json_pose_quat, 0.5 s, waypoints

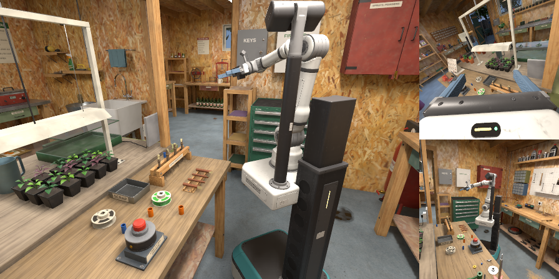R 362 211 1313, 3 98 -20, 97 -7 -22, 110. Base. Camera -722 744 1401, 87 -36 -35, -38 -92 -1
{"arm": {"position": [0.362, 0.211, 1.313], "rotation": [0.490, -0.613, -0.472, -0.402], "gripper": 0.110}, "base": [0.000, 0.000, 0.000]}

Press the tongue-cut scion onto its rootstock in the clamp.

{"arm": {"position": [0.347, 0.237, 1.274], "rotation": [0.471, -0.591, -0.546, -0.360], "gripper": 0.080}}
